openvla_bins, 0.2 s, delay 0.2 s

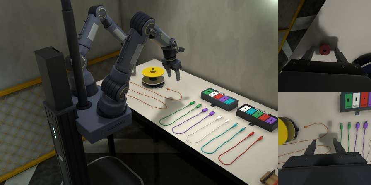R 204 -93 1748, 21 77 60, 64 36 -68, 59. L -70 -145 2146, 5 86 51, 96 10 -27, 70. Base. Camera 1777, -5 -86 -51

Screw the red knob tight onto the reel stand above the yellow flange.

128 128 128 128 128 128 136 128 128 128 128 128 128 50 128 128 128
